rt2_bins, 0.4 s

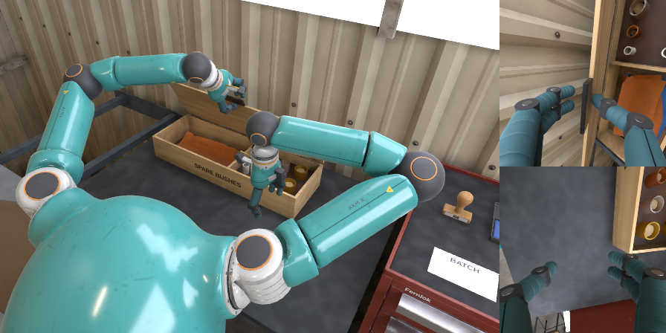R 348 -164 167, 17 -3 -99, 96 -20 17, 69, tips 0 -44 145, 12 42 147, -12 43 147. L 627 32 271, 71 -15 -68, -67 14 -73, 22, tips 0 21 146, 12 -19 147, -12 -19 147. Base. Camera -282 -340 789, 74 26 -62, 35 -94 2

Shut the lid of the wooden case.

0 128 128 128 128 128 128 115 128 128 128 128 128 128 128 128 128 101 133 112 126 122 128 211 128 127 127 128 128 128 128 128 128 128 128 128
